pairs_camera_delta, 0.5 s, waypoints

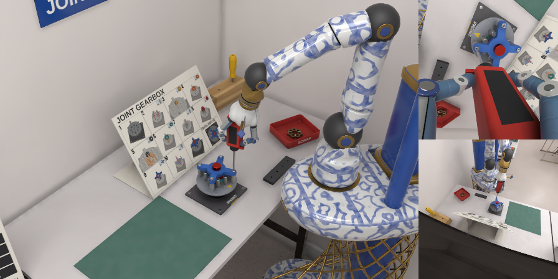R 81 -7 1476, -19 63 75, -74 -60 31, 37, tips 0 -27 144, 26 19 145, -15 13 144. Base. Camera 1148, 0 -78 -62

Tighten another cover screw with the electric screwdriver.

position x=-12 y=-8 z=-14 rotation rx=+0.0 ry=-1.0 rz=-0.9 grip=-15 thumb thumb_x=+0 thumb_y=+29 thumb_z=-15 index index_x=-36 index_y=-25 index_z=-25 middle middle_x=+32 middle_y=-22 middle_z=-28 | base forward=+0 left=+0 turn_left=+0.0
